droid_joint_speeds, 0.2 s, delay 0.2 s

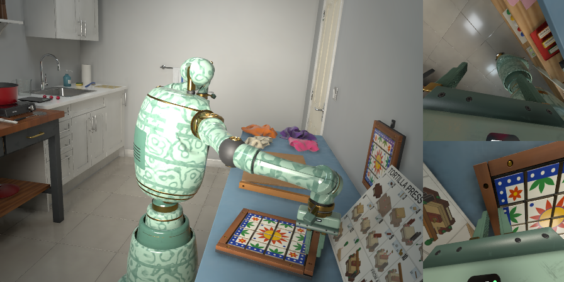R joints 102 108 -94 53 -120 105 50, 165 -801 38, 0 0 -100, -66 75 0, 21. L joints 118 86 -80 138 161 -135 106, 320 340 166, 0 0 -100, 0 -100 0, 110. Torso joints 247. Base. Camera -495 -1415 569, 44 86 -26, 90 -44 7

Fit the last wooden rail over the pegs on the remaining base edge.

[0.01, -0.01, -0.02, -0.03, 0.01, -0.01, -0.01, 0.67, 0.00, 0.00, 0.00, 0.00, 0.00, 0.00, 0.00, 0.00, 0.000, 0.000, 0.000, 0.00]
